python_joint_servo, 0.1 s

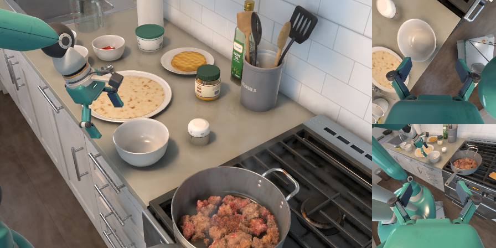R joints -8 -17 115 48 76 101, 293 -64 389, 5 92 -39, 98 -12 -16, 96. L joints 55 -22 125 5 45 104, 252 469 167, 35 9 -93, -22 -96 -17, 96. Torso joints 560. Camera 558 -259 773, -13 77 -62, 99 17 1
right.servo_j([-0.148, -0.294, 2.008, 0.830, 1.318, 1.760])
right.gripper.move(0.096)
left.servo_j([0.966, -0.379, 2.182, 0.082, 0.782, 1.816])
left.gripper.move(0.096)
torso.move(0.560)

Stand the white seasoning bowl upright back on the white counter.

finish()
